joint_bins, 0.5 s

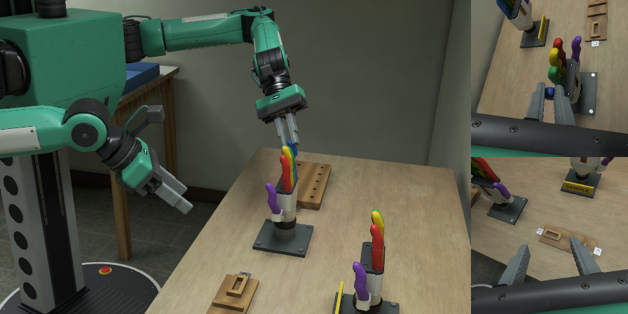R joints 86 65 -83 105 -86 49 -6, 663 -281 1006, 50 49 -71, 70 -71 0, 58. L joints 99 37 -100 98 -101 40 -17, 713 64 1008, 52 -51 -69, -85 -23 -47, 14. Torso joints 582. Base. Camera 1161 -931 1431, -47 79 -39, 86 51 1

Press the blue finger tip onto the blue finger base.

128 128 128 128 128 128 128 135 125 125 127 127 121 126 133 0 128 128 128 128
